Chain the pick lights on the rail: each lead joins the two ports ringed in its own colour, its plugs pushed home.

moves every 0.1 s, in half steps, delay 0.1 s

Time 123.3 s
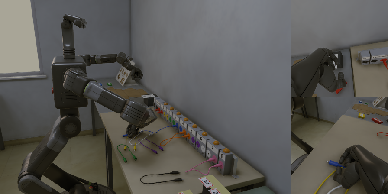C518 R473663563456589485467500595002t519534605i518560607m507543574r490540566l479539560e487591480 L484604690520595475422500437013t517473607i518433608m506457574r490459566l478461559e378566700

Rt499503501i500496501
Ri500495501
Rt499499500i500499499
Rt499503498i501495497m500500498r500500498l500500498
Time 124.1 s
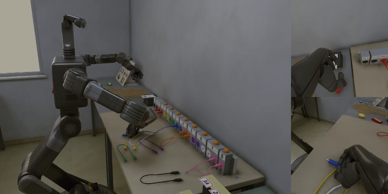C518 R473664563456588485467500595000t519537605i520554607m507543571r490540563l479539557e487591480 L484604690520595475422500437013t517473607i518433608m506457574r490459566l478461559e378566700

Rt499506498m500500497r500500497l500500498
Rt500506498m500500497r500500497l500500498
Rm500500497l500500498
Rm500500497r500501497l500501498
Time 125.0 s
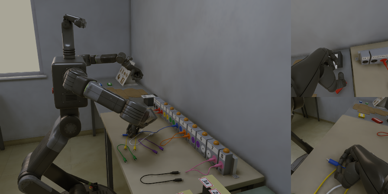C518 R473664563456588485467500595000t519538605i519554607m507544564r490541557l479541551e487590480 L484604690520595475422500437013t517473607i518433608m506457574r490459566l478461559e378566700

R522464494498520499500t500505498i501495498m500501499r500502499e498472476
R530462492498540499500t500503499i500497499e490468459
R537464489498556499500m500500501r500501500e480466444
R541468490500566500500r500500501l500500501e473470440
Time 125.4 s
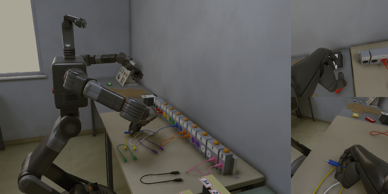C518 R477658562455589490479501598000t518537605i519554607m507545562r490543556l478541551e486586476 L485604690520595475422500437013t517473607i518433608m506457574r490459566l478461559e378566700

R546472490498572499500t500503499m500499502e472466441
R548476489499574497500r500499501e474464450
R546480490498570499500
R543484491498568499500
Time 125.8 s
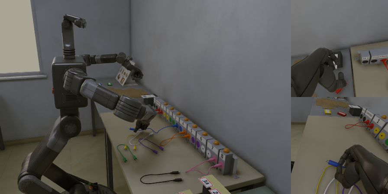C518 R486653561456589510525502597000t517537606i519554607m507544564r490543557l478541552e481580465 L484604690520595475422500437013t517473607i518433608m506457574r490459566l478461559e378566700

R539486493498564499500e485476475
R536488494498560499500e476508474
R537488492499560502500e469534474
R543490491497566501500e470542480
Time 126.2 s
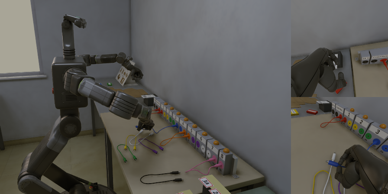C518 R494650561464590526563502578000t517537606i519554607m507544565r490542557l478541552e478576459 L484604690520595475422500437013t517473607i518433608m506457574r490459566l478461559e378566700

R547492491497572501500e480538490
R548492494498576499500
R550492495498576499500t501505498i501496498r500501500
R550494495498576499500i501495498m500501499r500501499
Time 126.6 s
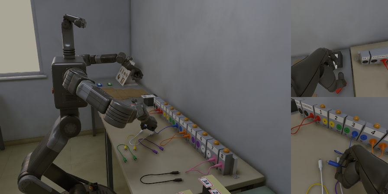C518 R503649560478590538591504542000t517537606i519554607m507544565r490542557l478541552e473584457 L484604690520595475422500437013t517473607i518433608m506457574r490459566l478461559e378566700

R547496496497574501500t501506497i501494497l500500499
R546498497499574502500t501507497i501493496e525538548
R546500497499574502500m500500499e531536558
R548502498499576502500t501508496e533536566
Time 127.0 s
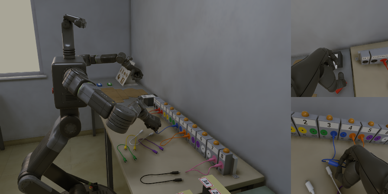C518 R513648559498590543600505494000t517538606i519554608m507545564r490543557l478541551e476591463 L484604690520595475422500437013t517473607i518433608m506457574r490459566l478461559e378566700

R545504499497574501500i501493496r499500499e532538575
R542506500497574501500e529538580
R542506500499574502500e526536585
R542508500499574502500e522534588
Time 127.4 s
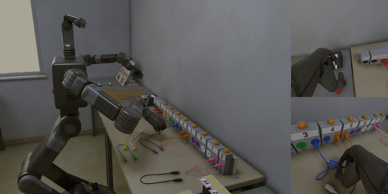C518 R523649559519590538584505447000t517538606i519554608m507545563r490543556l478541551e481598476 L484604690520595475422500437013t517473607i518433608m506457574r490459566l478461559e378566700

R541512501500572504500e519530588
R534514502501566503500t501506497e513526583
R528514503499556502500t501505498i501495498
R522516502500538500500t501503499i501497499
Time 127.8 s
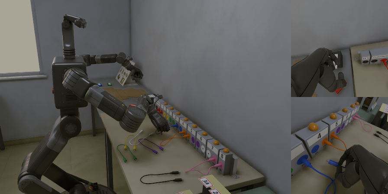C518 R531651559532591526550507414000t517538606i519554608m507545563r489543556l478541551e485604492 L484604690520595475422500437013t517473607i518433608m506457574r490459566l478461559e378566700

R518516501500522500500m500500501r500500501l501500501
R511510497500510500500
Rt500504498i500496498m500499502r500500501
hold
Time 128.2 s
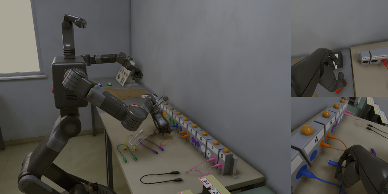C518 R535654559536591519533507406000t518537606i519554608m507545564r489543557l478541552e485607500 L484604690520595475422500437013t517473607i518433608m506457574r490459566l478461559e378566700

hold
R516494505497506510500
R531492511494512517500
R537490515495510516500
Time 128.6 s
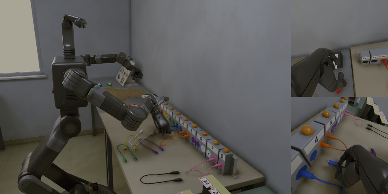C518 R536654559535592518531507405000t517537606i519554608m507544565r490543557l478541552e486606502 L484604690520595475422500437013t517473607i518433608m506457574r490459566l478461559e378566700

R535494512498504508500
R526498506
R519498504
R512498503
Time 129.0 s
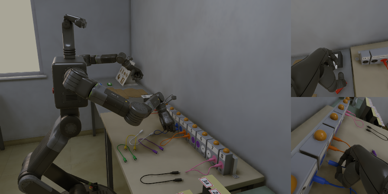C518 R543653562528595514526506404000t517537606i519554608m507544565r490543557l478541552e488604510 L485604690520595475422500437013t517473607i518433608m506457574r490459566l478461559e378566700

R512496503
R512496503
R512498503
R515496502r500500501
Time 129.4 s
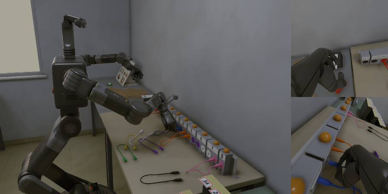C518 R545653563528595514526506404000t517538606i519554608m507544565r490543557l478541552e488603512 L484604690520595475422500437013t517473607i518433608m506457574r490459566l478461559e378566700

R519494504t501505498i501495497r501500500
R520494505i501494496m500501499r500500499
R521492508t502506497i501493496m500501498l500500499
R519494507t502507497i501492496
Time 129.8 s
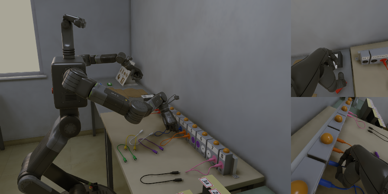C518 R546653563528595514526506404000t516538606i519555608m507544565r490543557l478541552e488603513 L484604689520595475422500437013t517473607i518433608m506457574r490459566l478461559e378566700

Rt502508496i502491496
Rr500501499
Ri502491495
hold
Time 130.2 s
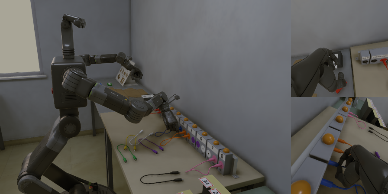C518 R547653563528595514526506404000t517538606i519555608m507545563r490543556l478541551e488603514 L484604690520595475422500437013t517473607i518433608m506457574r490459566l478461559e378566700

R512494503t502506496i501493495m500500501r500500501 L507502492500496500500
R504496500t501499500i500500498m500499505r500500503l500500501e503494495 L510506483500486500500
R501498498t501492500i499508499m500498508r500496506l501498505e504494493 L519516465501478503500
Rt500489502i498511500m499500506r500497508l501498508 L528524442501470503500
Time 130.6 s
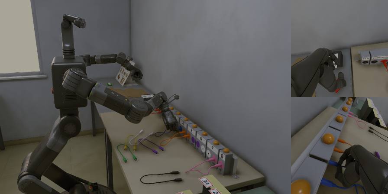C518 R547653564529595514526506404000t517538606i519556607m507544566r490543558l478541552e489603513 L485605688522595476426500433013t517473607i518433608m506457574r490459566l478461559e378566700

R499496497t501489502m499500506 L534532420502466501500
R493492496t500495500r500501503 L538538406502466501500
R485482493t500499499i500501500m500500502r500500502 L540542398502466501500
R476470490t500501499m500500501r500500501 L541542396502468501500
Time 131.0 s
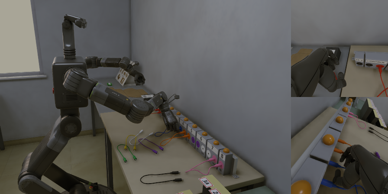C518 R547652563529595514527506404013t517527607i517566608m506543573r490540565l479539559e489602512 L492612673525595482442499419013t517473607i518433608m506457574r490459566l478461559e392569699

R466452482500494500500 L541542401502470501500
R456432472500480500500 L537538410502474501500
R453414462498464499500 L529532429500478500500e585522455
R451402454497446498500 L521522445500484500500
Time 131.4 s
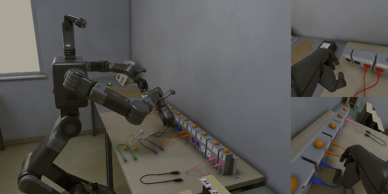C518 R540643560528595517534506406012t517528607i518566608m506543574r490540566l479539559e489601505 L500620655527595487459500409013t517473607i518433608m506457574r490459566l478461559e415576691

R452398452497436498500e493444386 L512512468500490500500
R459402452497430498500e486438384 L505504484
R464414455497430498500e475440387
R470424456497430498500e464446390 L498500499500500500500
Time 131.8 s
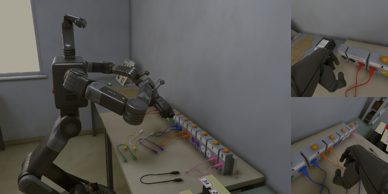C518 R532624551521595525570503428012t517528607i518566608m506543574r490540566l479539559e488591484 L503623650528595489464500407013t517473607i518433608m506457574r490459566l478461559e423578686

R475434460498430499500e453448395
R480446463498430499500e444454399 L498498499
R483462466499432497500e440460410
R486480473500440496500
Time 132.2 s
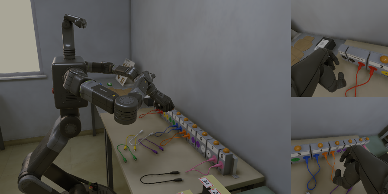C518 R527612544509595530595501468012t517528606i518566608m506543574r490540566l479539559e480581464 L503623649528596489464500407013t517473607i518433608m506457574r490459566l478461559e423578686

R489498479499452497500
R494514487501468498500
R497518493500482500500
R498512499
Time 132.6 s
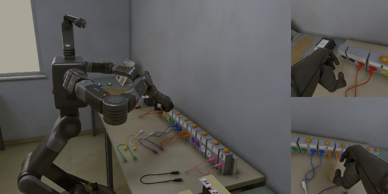C518 R525613540501595532600500496012t517528606i518566608m506543574r490540566l479539559e471577452 L503623649528596489464500407013t517473607i518433608m506457574r490459566l478461559e423578686

R497502501
R497500501
hold
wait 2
R498498503 L496498502
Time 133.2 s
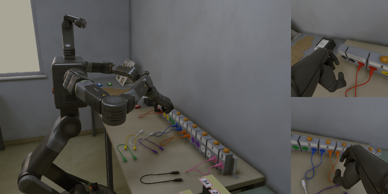C518 R525614540501595531600500498012t517528606i518566608m506543574r490540566l479539559e470577452 L503623649528596489464500407013t517473607i518433608m506457574r490459566l478461559e423578686

hold
R498498503
hold
hold
L499498502
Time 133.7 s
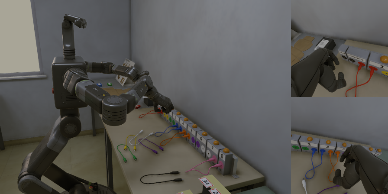C518 R525614540501595531600500498012t517528606i518566608m506543574r490540566l479539559e470577452 L503623650528596489464500407013t517473607i518433608m506457574r490459566l478461559e423578686

hold
B499496500
L497498501 B497490500
B495483500
B493476500
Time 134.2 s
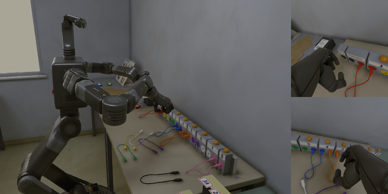C518 R525614538501595531600500498012t517528606i518566608m506543574r490540566l479539559e470577450 L503623648528595489464499407013t517473607i518433608m506457574r490459566l478461559e423578684

B491468500
B489462501
B487456501
B485451500
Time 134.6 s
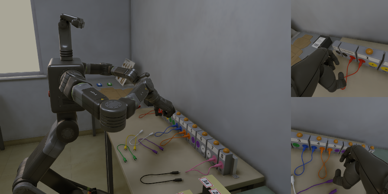C518 R526614523501595531600500498012t517528606i518566608m506543574r490540566l479539559e471577437 L503623633528595489464499407013t517473607i518433608m506457574r490459566l478461559e424578671

B484446500
B483443500
B482439501
B481436501
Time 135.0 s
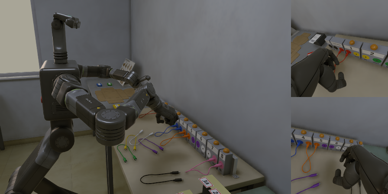C518 R527614499501595531600500498012t517528606i518566608m506543574r490540566l479539559e472577414 L504623609528595489464499407013t517473607i518433608m506457574r490459566l478461559e424578648

B480434501
B480433500
B480432500
B480433500
